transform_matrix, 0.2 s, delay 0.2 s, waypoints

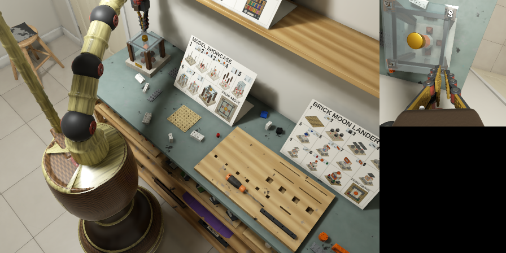R 655 529 188, 1 0 -100, -45 89 0, 8. Base. Camera -54 -830 1298, 35 47 -81, 79 -61 -1
matrix: -0.893 -0.450 0.006 0.655 -0.450 0.893 0.002 0.529 -0.007 -0.001 -1.000 0.188; gripper: 0.008
base: 0.000 0.000 0.000

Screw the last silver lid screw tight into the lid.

matrix: -0.970 -0.243 -0.002 0.655 -0.243 0.970 0.005 0.528 0.000 0.005 -1.000 0.188; gripper: 0.000
base: 0.000 0.001 0.000
